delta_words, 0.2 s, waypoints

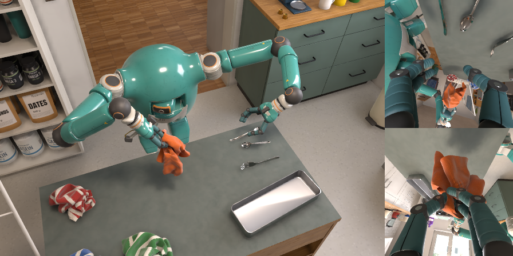R -111 986 781, 55 83 3, -32 17 93, 0, tips 0 -6 146, 12 4 147, -12 2 145. L 230 1114 974, -72 68 -10, 32 21 -92, 55, tips 0 37 145, 12 -35 146, -12 -35 146. Base. Camera 2101, -1 76 66, 100 1 0

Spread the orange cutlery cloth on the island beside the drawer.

R right 7 up 41 away 3 tipaway 1 tipleft 1t500534476i500473483m500477486 L left 51 up 8 near 42 tipnear 4 tipleft 4 open 1t500500500i500500500m500500500 B500500500
